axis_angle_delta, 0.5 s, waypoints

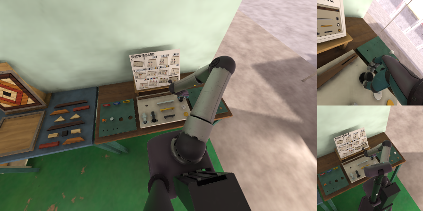R 510 -175 931, -2 -1 -100, 26 -96 1, 36, tips 16 21 125, 24 72 126, 7 72 126, -10 41 66, -21 40 59. Base. Head -12 60. Camera 8 140 1752, 49 -10 -87, -20 -98 0

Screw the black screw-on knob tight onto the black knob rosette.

position: -0.3 0.5 0.0; rotation: 0.01 0.00 1.00 69.7; gripper: 3.5; thumb: -0.1 0.2 -0.1; index: 0.0 0.1 -0.1; middle: 0.0 0.0 -0.1; ring: 0.0 0.0 -0.1; little: 0.0 -0.1 0.1
base: 0.0 0.0 0.0
